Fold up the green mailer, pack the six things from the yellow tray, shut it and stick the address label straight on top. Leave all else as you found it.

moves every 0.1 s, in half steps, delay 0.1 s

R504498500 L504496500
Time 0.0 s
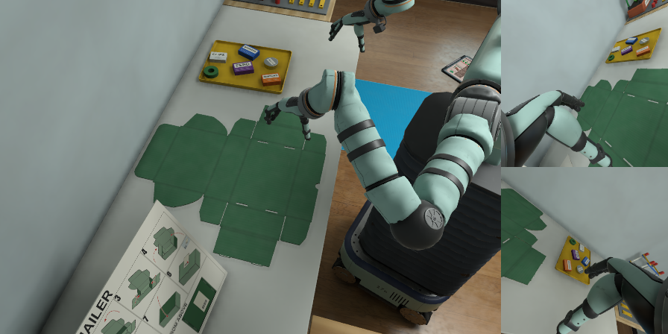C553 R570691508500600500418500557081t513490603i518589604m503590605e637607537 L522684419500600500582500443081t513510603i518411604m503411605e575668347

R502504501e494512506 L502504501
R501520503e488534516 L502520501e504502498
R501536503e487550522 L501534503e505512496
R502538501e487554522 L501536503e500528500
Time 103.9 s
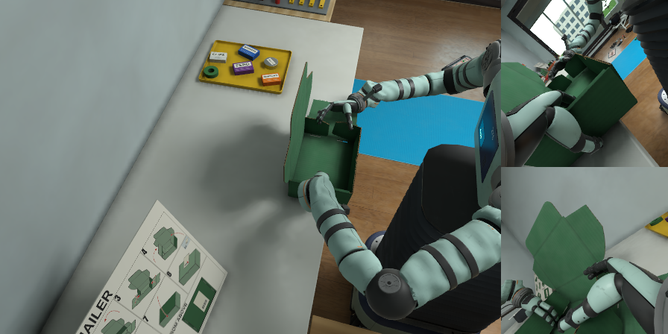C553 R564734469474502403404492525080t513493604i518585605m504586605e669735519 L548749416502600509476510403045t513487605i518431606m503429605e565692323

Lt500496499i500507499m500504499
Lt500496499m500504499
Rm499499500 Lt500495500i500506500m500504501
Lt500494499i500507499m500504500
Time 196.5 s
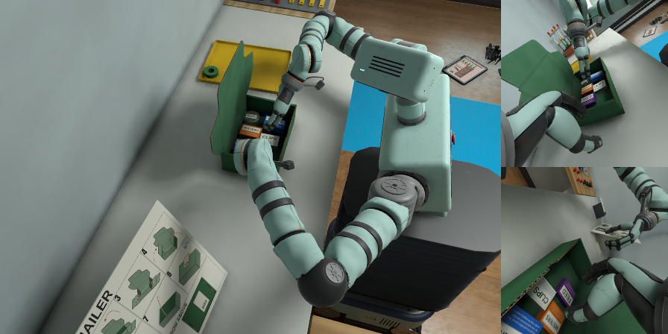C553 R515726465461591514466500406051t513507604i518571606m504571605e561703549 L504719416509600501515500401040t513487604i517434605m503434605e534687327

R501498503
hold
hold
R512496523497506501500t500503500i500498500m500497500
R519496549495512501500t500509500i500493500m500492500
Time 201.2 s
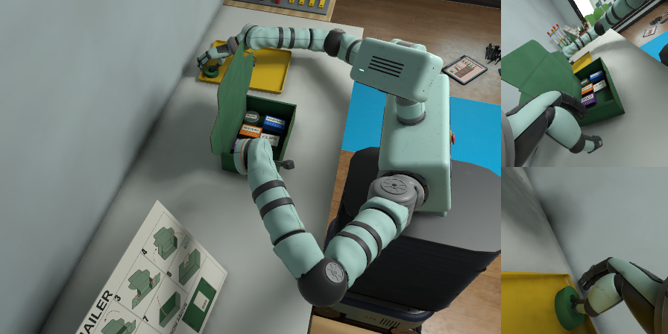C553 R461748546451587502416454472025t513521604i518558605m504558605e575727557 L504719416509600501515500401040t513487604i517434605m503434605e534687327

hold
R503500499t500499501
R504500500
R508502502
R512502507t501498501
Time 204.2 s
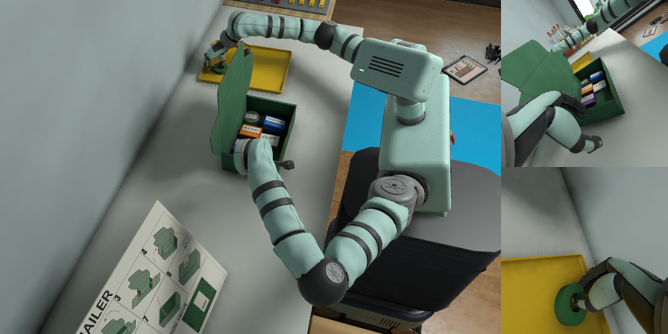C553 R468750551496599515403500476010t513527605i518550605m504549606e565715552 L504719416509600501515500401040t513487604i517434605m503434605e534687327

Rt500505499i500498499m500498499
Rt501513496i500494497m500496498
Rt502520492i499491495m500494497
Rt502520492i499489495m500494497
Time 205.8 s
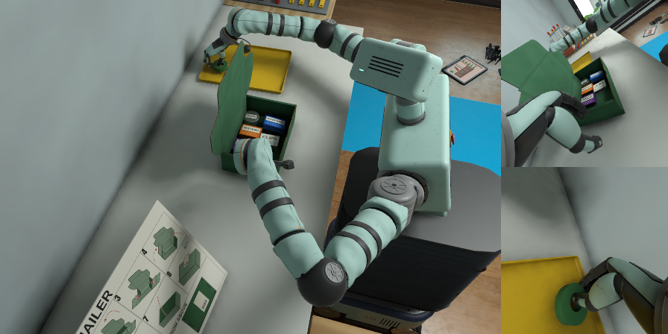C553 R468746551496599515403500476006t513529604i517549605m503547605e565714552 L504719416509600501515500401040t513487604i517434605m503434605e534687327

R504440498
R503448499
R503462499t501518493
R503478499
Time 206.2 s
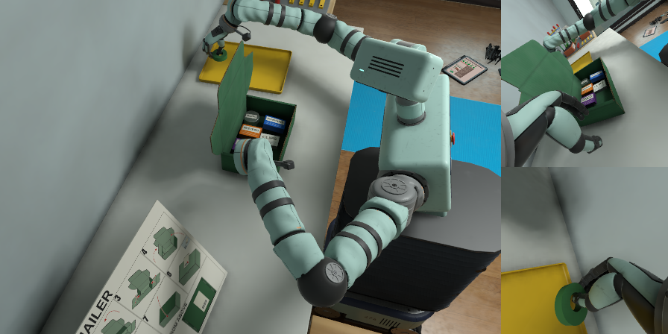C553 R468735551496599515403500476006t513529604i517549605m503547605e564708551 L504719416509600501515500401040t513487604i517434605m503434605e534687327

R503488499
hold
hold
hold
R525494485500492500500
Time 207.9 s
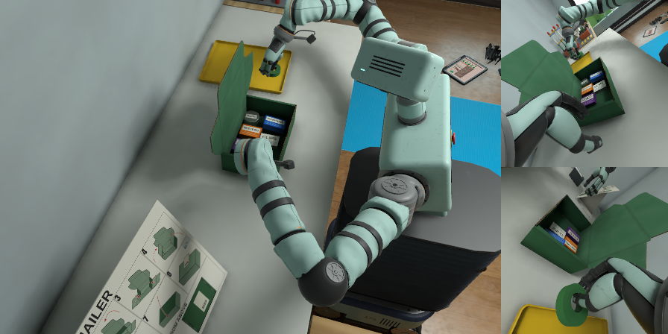C553 R517727516487599510438500421006t512529604i517548605m503548605e595702567 L504719416509600501515500401040t513487604i517434605m503434605e534687327

R518494394499476497500
R500496392498480499500
R490496393498484499500
R485496393500486500500
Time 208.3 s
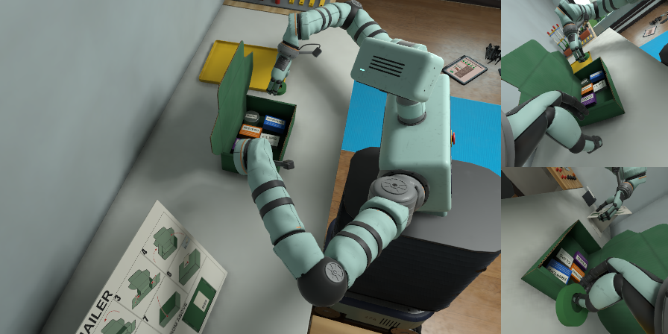C553 R519726493486599508452501412006t512529604i517548605m503548605e584704564 L504719416509600501515500401040t513487604i517434605m503434605e534687327

R485498393499486502500
R485498393497486501500
R483498394497488501500
R483498394499488502500
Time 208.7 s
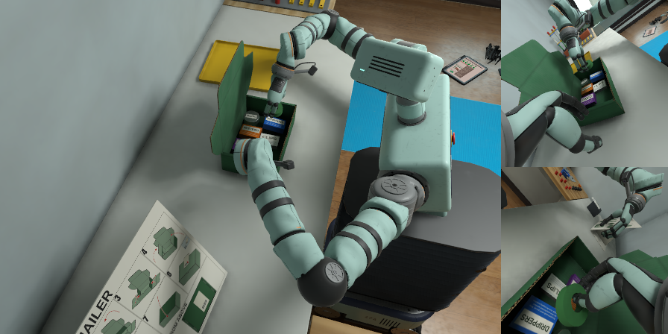C553 R515726467486599506462501408006t512529604i517548605m503548605e560705547 L504719416509600501515500401040t513487604i517434605m503434605e534687327

R483500396499486502500
R486510407499488502500
R490526424499492502500
R495550457
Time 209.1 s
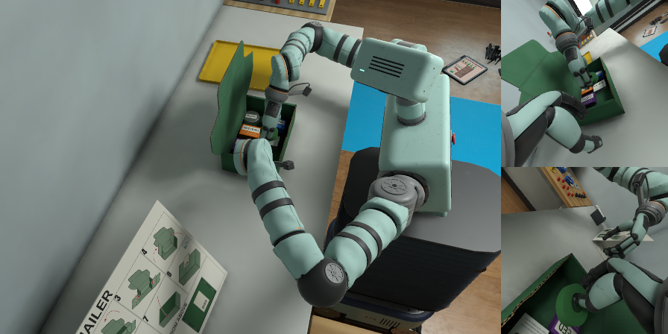C553 R512729448486599506469501405006t512529604i517548605m503548605e550705535 L504719416509600501515500401040t513487604i517434605m503434605e534687327

R500568488498498503500
R502570501
R501564503
R502550501
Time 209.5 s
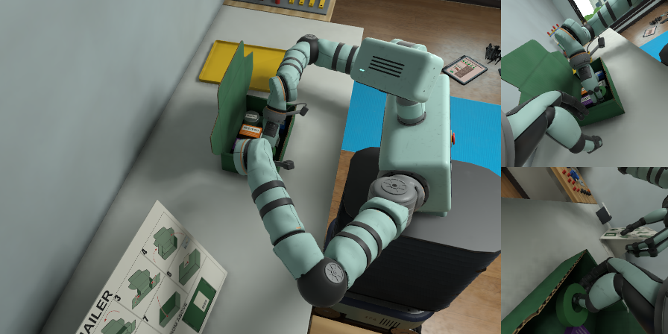C553 R511743445485599505471500404006t511529604i517548605m503548605e548714531 L504719416509600501515500401040t513487604i517434605m503434605e534687327

R503536499
R503518502
hold
hold
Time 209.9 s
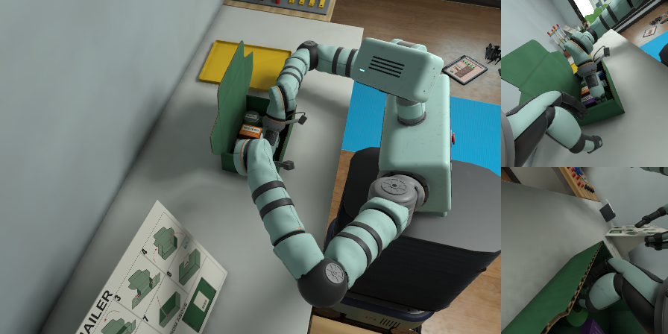C553 R511750445485599505471500404006t511529604i517548605m503548605e549720532 L504719416509600501515500401040t513487604i517434605m503434605e534687327

R502496501
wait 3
R502496504
hold
hold
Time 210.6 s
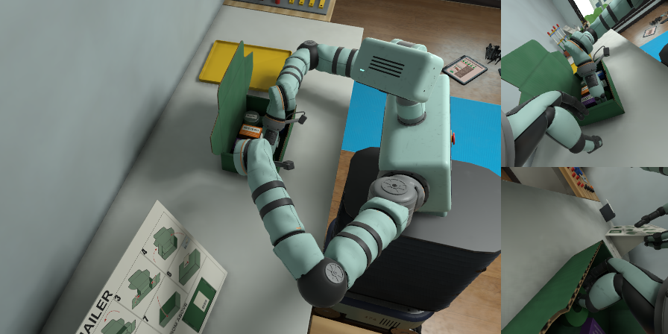C553 R511750445485599505471500404006t511529604i517548605m503548605e549720532 L504719416509600501515500401040t513487604i517434605m503434605e534687327

hold
Rt501509497i500494497m501496498
Rt501500500i500499500m500499500
Rt500499500i500501500m500501500
Rt500499500i500502500m500502500
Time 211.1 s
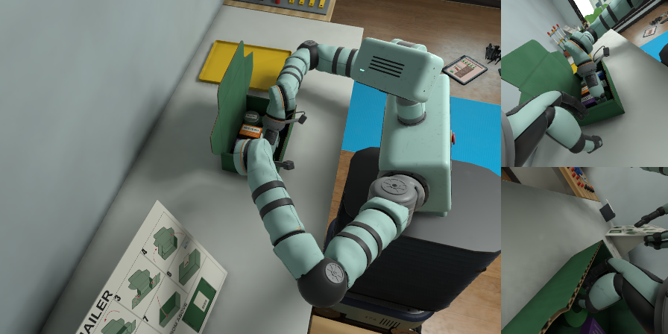C553 R511750445485599505471500404009t512527604i517549605m503548606e549720532 L504719416509600501515500401040t513487604i517434605m503434605e534687327

Rt499499500i500502500m500503500
Rt500498500i500503500m500503500
Rt500497500i500504500m500503500
Rt500498500i500503500m500504500
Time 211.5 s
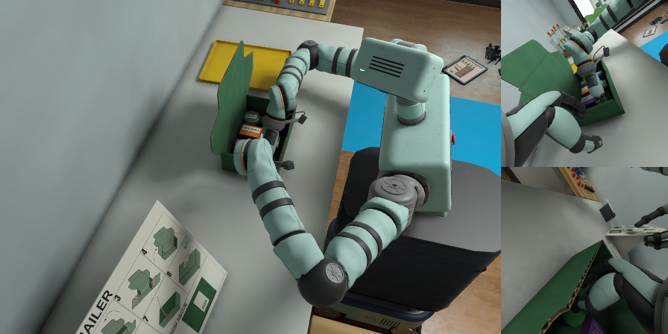C553 R511750445485599505471500404014t512525604i517552605m503552606e549720532 L504719416509600501515500401040t513487604i517434605m503434605e534687327

Rt501499500
Ri501501500
R502490501i501500500
R503476499m501500500
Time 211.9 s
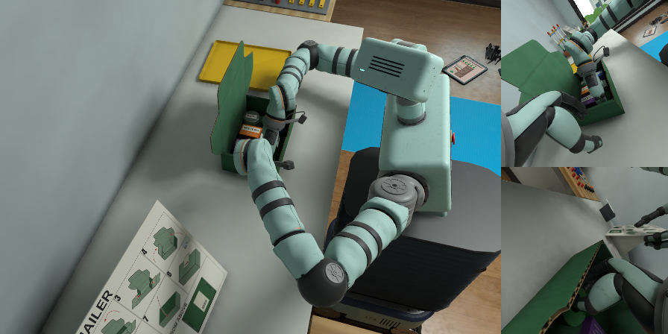C553 R511750445485599505471500404017t512524604i517554605m503554606e549720532 L504719416509600501515500401040t513487604i517434605m503434605e534687327

R504458500
R504440500m501501499
R502430501
R502424501m499500500
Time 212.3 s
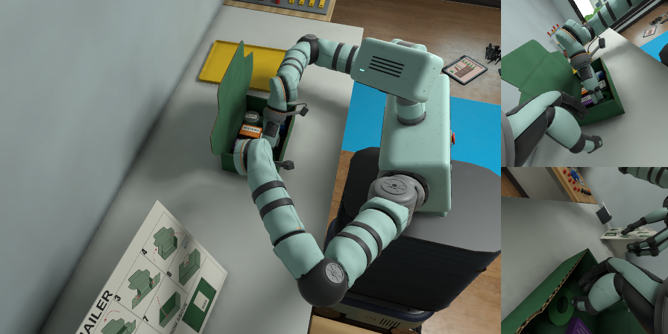C553 R511738445484599505471500404018t512524604i518554605m504555605e548712532 L504719416509600501515500401040t513487604i517434605m503434605e534687327

R502430501
R502446501m500499500
R502466501
R503484502
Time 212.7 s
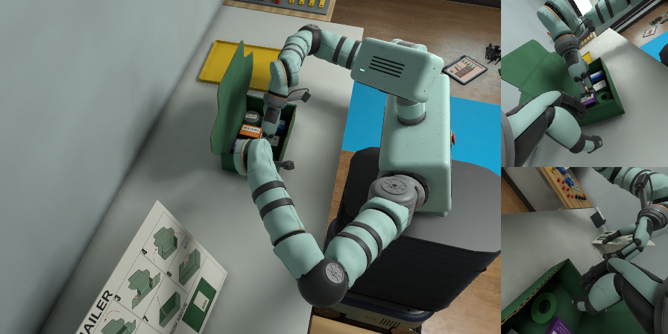C553 R511727445485599505471500404017t512524604i518554605m503554605e547704531 L504719416509600501515500401040t513487604i517434605m503434605e534687327

hold
hold
hold
R503498499498500499500 L502498501
R502500501
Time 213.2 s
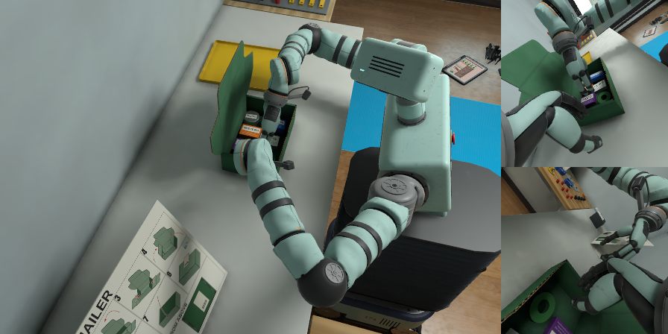C553 R511726445485599505471500404017t512524604i518554605m504554605e547703531 L504719416509600501515500401040t513487604i517434605m503434605e534687327

Re505508496 L502498501e498492503
Re510500495 L502498501e501482503
R504498500e515494495 L504498500e501476503
Re516494496 Le500476504
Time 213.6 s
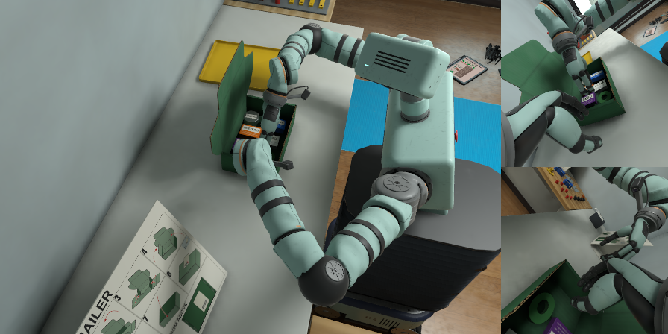C553 R511726445485599504471500404017t512524604i518554605m504554605e549703530 L504719416509600501515500401040t513487604i517434605m503434605e535684327

Re518490494 Le501474505
Re520488494 Le501472505
Re521486492 Le501470505
Re521486492 Le501470505
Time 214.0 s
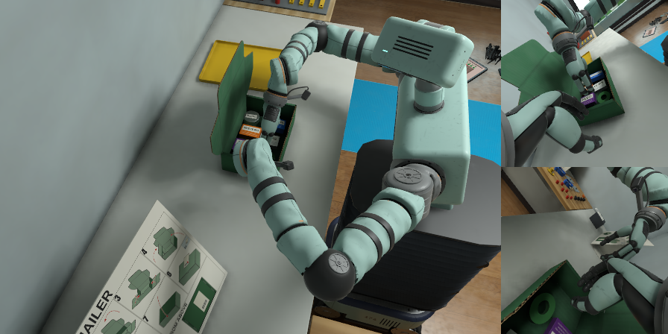C553 R511727445485599504471500404017t512524604i518554605m504554605e553700530 L504719416509600501515500401040t513487604i517434605m503434605e536679327

Re521486492 Le500474507
Re521484489 Le500474507
Re521484489 Le500474507
Re521484489 Le500476507
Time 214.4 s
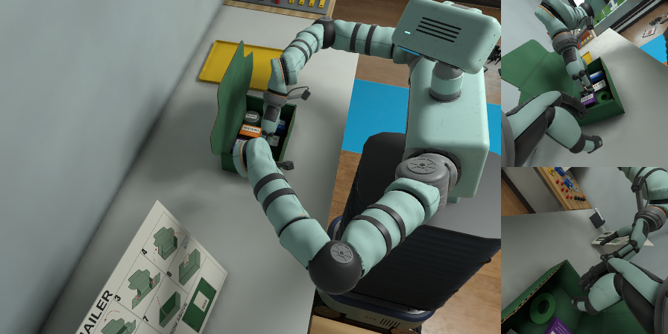C553 R511727445485599504471500404017t512524604i518554605m504554605e559695528 L504719416509600501515500401040t513487604i517434605m503434605e537670328

R503496502e518486490 L502496501e500480507
Re512488491 Le500484507
Re509492494 L502496501e499490506
R502494501e506492494 Le500492504
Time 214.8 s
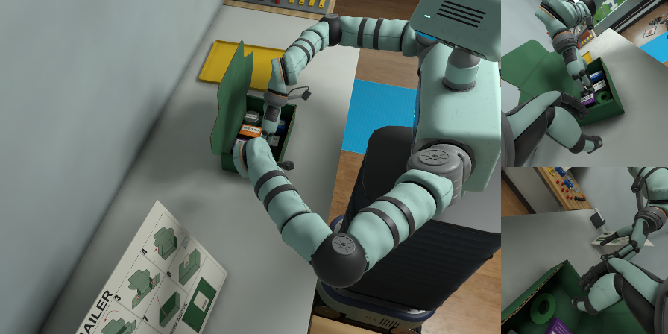C553 R511727445485599504471500404017t512524604i518554605m504554605e561692526 L504719416509600501515500401040t513487604i517434605m503434605e538667329

Re503494495 L503494502
hold
hold
hold
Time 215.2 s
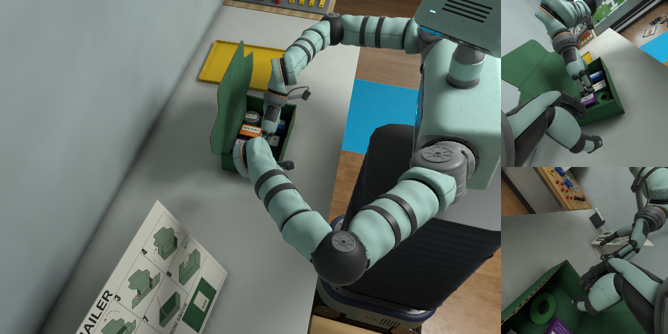C553 R511727445485599504471500404017t512524604i518554605m504554605e563691526 L504719416509600501515500401040t513487604i517434605m503434605e538665329

hold
hold
R506486525495500501500t500497500i500504500m500504500
R511476551486500501500t500491500i500509500m500510500
R514466577476500502500t500486500i500514500m500515500
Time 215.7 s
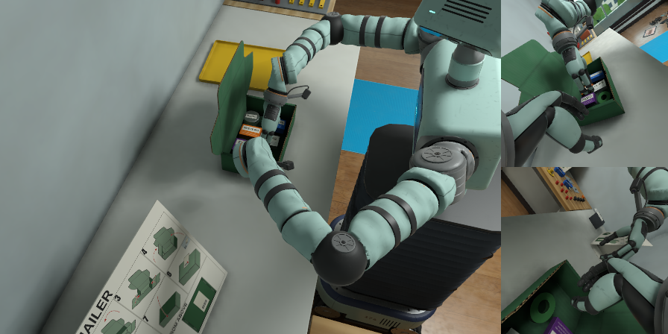C553 R511725448485599501471497404020t512523604i518556605m504556605e566692531 L504719415509600502515500401040t513487604i517434605m503434605e538665329

R515460595471502501500t500482500i500517500m500517500 L506496506
R517456606467502501500i500513500m500513500 L514498523500496500500
R518454609467502501500 L522502544501490498500
R516456608467502501500m500503500 L533506565502484497500
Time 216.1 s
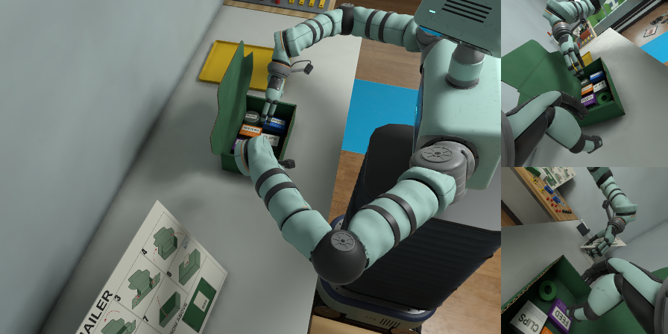C553 R514718465484597482470478407052t512507605i518572606m504572605e578694544 L505719418509600502517500401040t513487604i517434605m503434605e537665330

R515456607465502500500 L544508583502482497500
R504454601459504494500 L548510590500480496500
R492454591453508488500 L548510590502478497500
R477458573453510481500 L548510590503478495500
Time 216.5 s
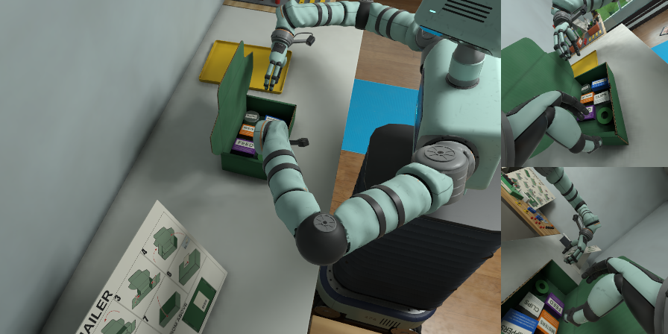C553 R516708488484589457468454417058t512504604i518575605m504575605e593697554 L514722435512599503530500404040t513487604i517434605m503434605e530666340

R465460554453512476500e481532477 L548510590503480495500
R461462542453514474500e469546462 L544516585502480497500
R459466536454514472500e466544456 L539524575502482497500
R460468534454514472500e462536454 L526540546503490499500
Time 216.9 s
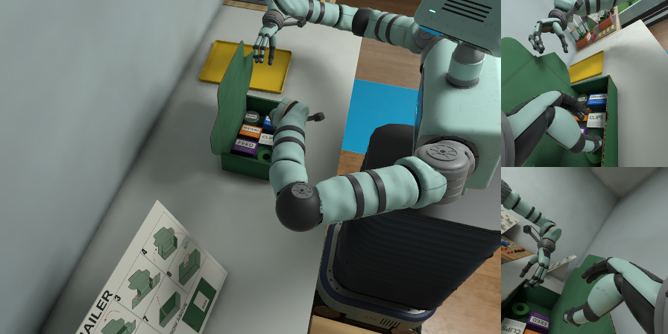C553 R509699500492570429452435441059t512504604i518575605m504575605e592704551 L524725455515599507544499410040t513487604i517434605m503434605e523669358

R460468532454514472500e464532452 L514554515502496501500
R459468522454514472500e462526454 L512548500
R458470507457514474500e465522453 L515534495
R467480478473510483500e470522454 L512516496
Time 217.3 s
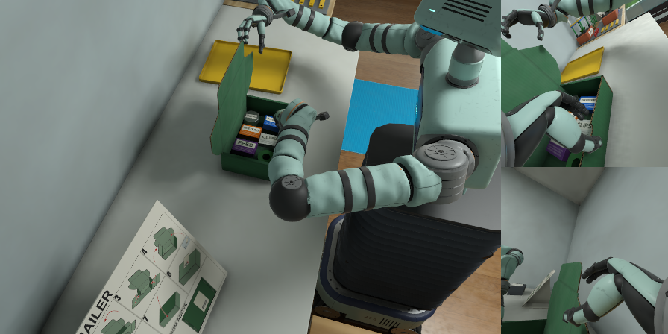C553 R499690507496540408431433474059t512504604i518575605m504575605e583712539 L528737461515599508549500413040t513487604i517434605m503434605e521679365

R476490448488504493500
R481494435 L502498497
R485496437
R490498447504500512500
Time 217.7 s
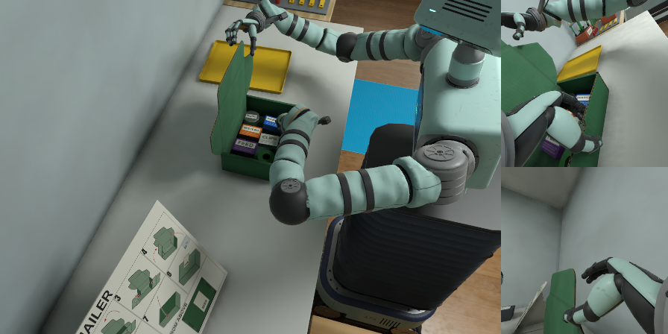C553 R494689499496532405426435482059t512504604i518575605m504575605e580714533 L529738461515599508549500413040t513487604i517434605m503434605e521679365

R493498461506500525500
R498500480510500537500
R504502493514500546500
R505500499512500542500
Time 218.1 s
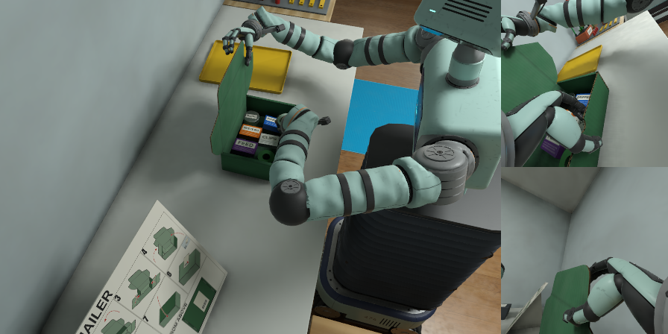C553 R492689490488536407442422477059t512504604i518575605m504575605e576717526 L529738461515599508549500413040t513487604i517434605m503434605e521679365

R504498498509500531500
R504498498505500519500
R503498499502500508500
R503498499502500504500
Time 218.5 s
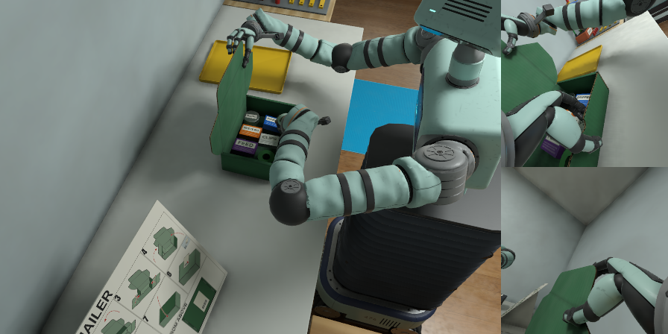C553 R492690490481538409459413473059t512504604i518575605m504575605e575717524 L529738461515599508549500413040t513487604i517434605m503434605e521679365

hold
hold
R501496498
R503496499501500503500
R508496498507500516500
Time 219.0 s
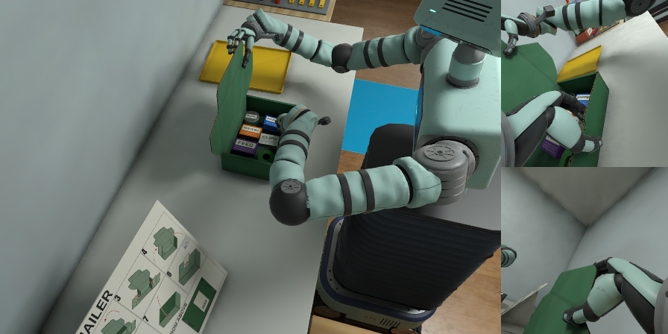C553 R492690490480538410460413472059t513504605i518575605m504575605e575717524 L529738461515599508549500413040t513487604i517434605m503434605e521679365

R512498496512500531500
R516498496515498542500
R519500495518498548500
R519504493521500550500
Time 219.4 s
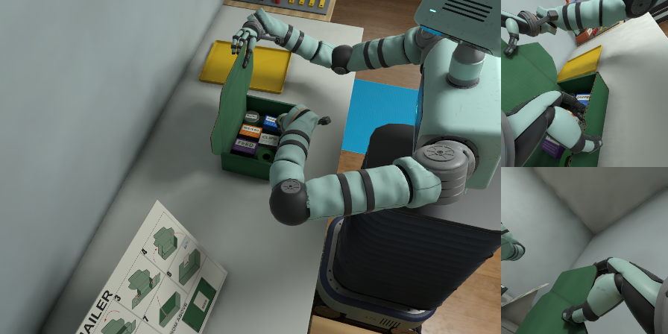C553 R493690490472540413478409465059t515504605i517575605m504575605e575718523 L529738461515599508549500413040t513487604i517434605m503434605e521679365

R519508495521500550500t495500500i501499500
R518512497522502548500t493500499
R516514496525504548500t492498499
R518518497528506543500t491496499i502497500
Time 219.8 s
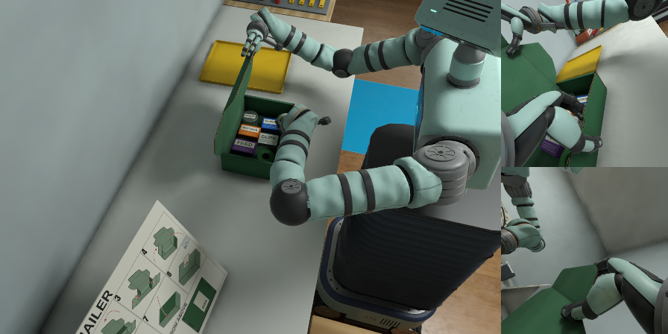C553 R497691489457539419511413452056t518507605i517577605m504575605e576720521 L529738461515599508549500413041t513487604i517433605m503434605e521679365

R518524497530508535500t490495499 Li501501500
R514532497527510521500t491493499i502496500 Li501502500
R510538499522510506500t492492499i502494501
R504540500518510497500t495492499
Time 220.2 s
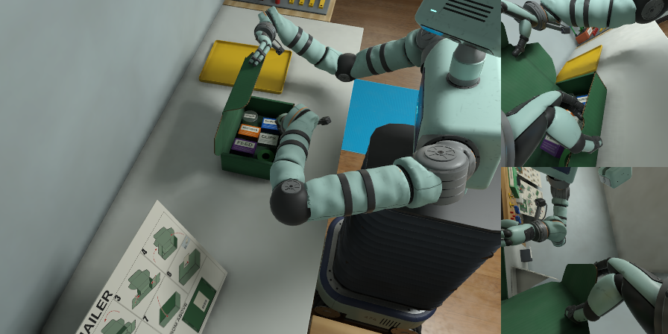C553 R500697489441543431527430434058t510506604i517579604m504575605e581726521 L529738461515599508549500413041t513487604i518434605m503434605e521679365

R497540501515510490500i502492501 Li500502501
R492538502510508487500t500496500i501492501
R489532503507506488500t501497500i501492501
R492520502505504491500t501498500 Li500502500
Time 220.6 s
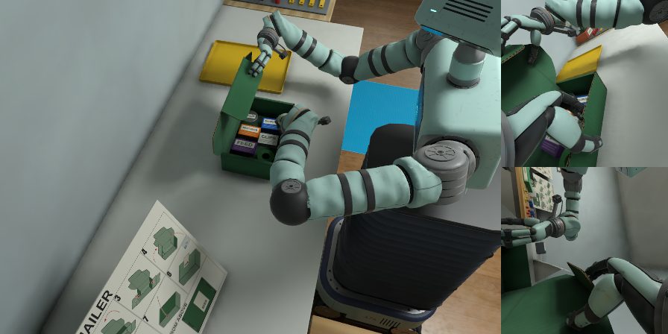C553 R500705490440551439519434427061t508502604i518576605m503576605e583727522 L529738461515599508549500413041t513487604i518434606m503434605e521679365

Rt503501501
Rt503509501i499495500m500496500
R501498498t503509501i499496500 Li500502499
R507480497497496505500
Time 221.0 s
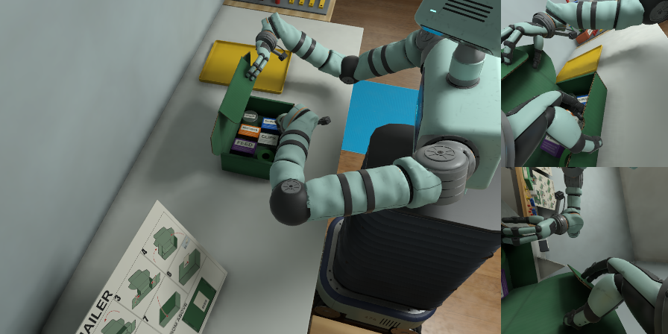C553 R499707490441554440516435425058t511504605i518573606m503577605e583727522 L529738461515599508549500413040t513487604i518434606m503434605e521679365

R512458496489492510500t501497500i500502500m500498501
R508444495480490498500
R498442499473488483500i500503500m500501500
R498452515472490473500
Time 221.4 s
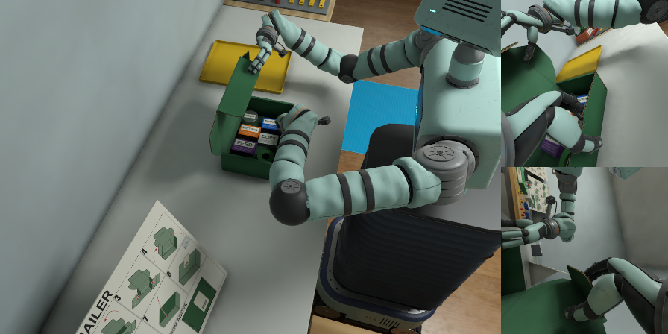C553 R500700490443548433520430432056t512506605i518575605m503575606e581725522 L529738461515599508549500413040t513487604i518434605m503434605e521679365

R503464537475492471500i500500499
R513478564483496478500i500499500
R523490582489498484500
R525498578486504480500
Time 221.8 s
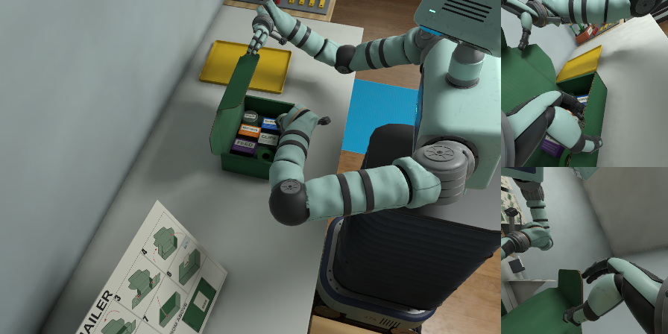C553 R501692498456545422509416446059t512504605i518575605m503575605e579719528 L529738461515599508549500413040t513487604i518435605m503434605e521679365

R521500562483512471500
R515504537479518461500
R510506518477522458500 L501494498
R508508510477524458500 L496482500
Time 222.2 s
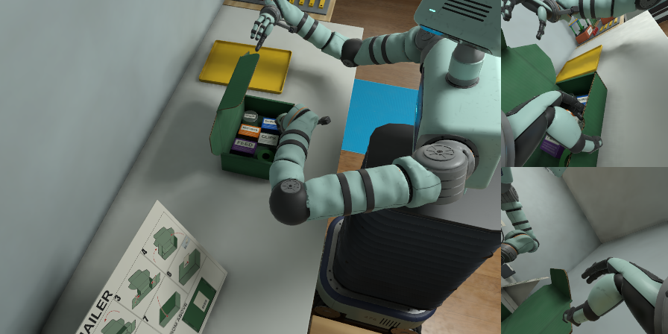C553 R505693511460544420486410458059t512504605i518575605m503575605e587721535 L529738461515599508549500413040t513487604i518435605m503434605e521679365

R508508510478524456500 L489464498501498498500
R508508510478522456500 L481442486508492495500i500499500
R508508510477522458500 L470428468515484490500
R508508510477524458500 L457436448525476482500
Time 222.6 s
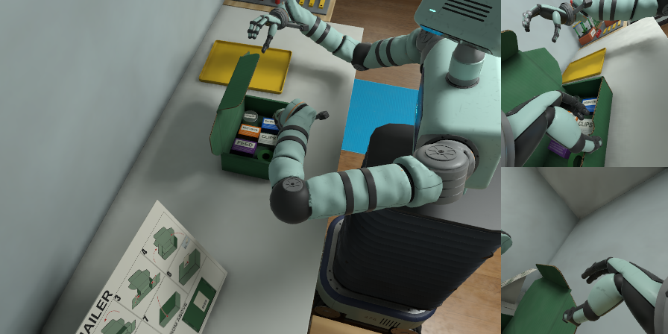C553 R506695514461543419450416479059t512504605i518575605m503575605e597726538 L526731460516598511551501414040t513487604i518436605m503434605e522675362

R508508507477524458500 L444452431532468478500
R508506507477524458500 L436462424536464475500
R508506510478524456500e539484533 L436464424537464473500
R509508512476524455500e537474536 L438464425536464475500
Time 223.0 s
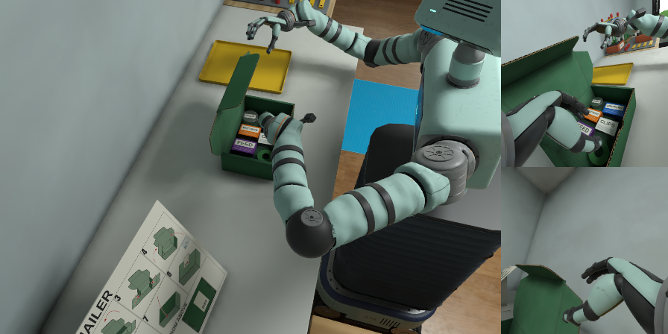C553 R507698517460542419424436504059t512504605i518575605m503575605e608726544 L515719447526589537570509429040t513487604i518435605m503434605e529672341

R509508512475524457500e535460542 L437464427536462475500
R510508511477522458500e530450544 L437464427538462476500
R508508510478522456500e522446541 L439466428538462476500
R502506508476524455500e510446534 L439466428537464473500
